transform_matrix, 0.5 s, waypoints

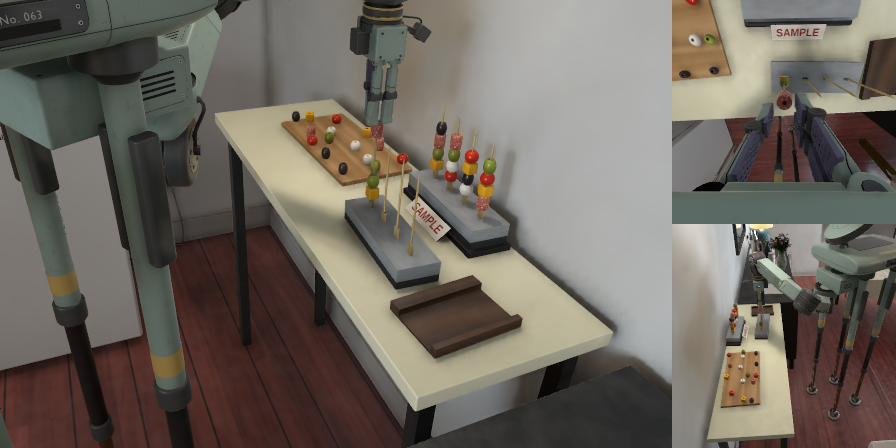R 555 -162 230, 0 0 -100, -51 -86 0, 27. Base. Camera -249 -710 598, 67 52 -53, 63 -78 4
matrix: 0.860 -0.511 -0.002 0.555 -0.511 -0.860 0.005 -0.162 -0.004 -0.003 -1.000 0.230; gripper: 0.027
base: 0.000 0.000 0.000

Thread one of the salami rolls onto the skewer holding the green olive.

matrix: 0.855 -0.518 -0.002 0.554 -0.518 -0.855 0.004 -0.162 -0.004 -0.003 -1.000 0.231; gripper: 0.008
